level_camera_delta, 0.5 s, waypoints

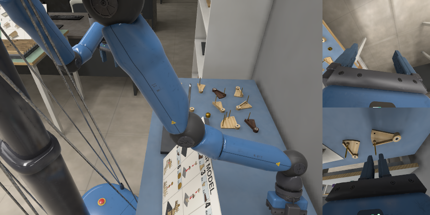R 354 718 270, -4 87 -50, 100 0 -9, 16. L -298 591 1132, 0 100 0, -81 0 59, 94. Base. Camera 1544, -1 64 77, 100 2 0

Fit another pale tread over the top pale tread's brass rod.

R497533486500501500500 L500501500 B500500500
